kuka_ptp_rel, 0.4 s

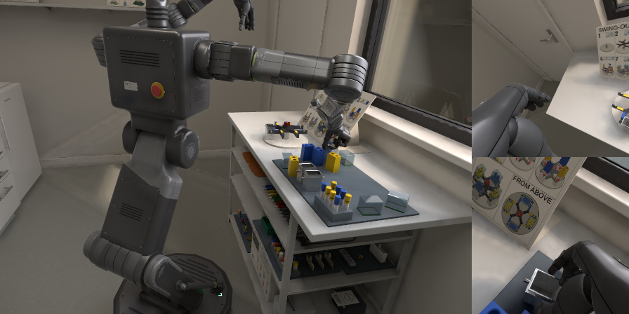R joints 77 88 -108 102 39 -33 91, 421 -506 905, 17 22 -96, 79 -62 0, 28, tips 15 17 125, 15 77 126, 6 43 74, -10 40 66, -21 39 60. L joints 107 -3 -58 68 56 -110 59, 500 -70 1339, 0 0 -100, -100 0 0, 96, tips 15 12 123, 21 -106 124, 4 -106 125, -13 -107 122, -28 -104 102. Torso joints 375. Base. Camera -803 -639 1367, 83 38 -41, 43 -90 4

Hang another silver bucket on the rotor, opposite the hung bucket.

R: PTP_REL {A1 -1.00, A2 -0.75, A3 -0.36, A4 -0.74, A5 -1.83, A6 0.85, A7 2.04}
R: GRIP(18.1)
R: SET_thumb({thumb_x 0.2, thumb_y 4.4, thumb_z 0.0})
R: SET_index({index_x 0.2, index_y -7.1, index_z 0.1})
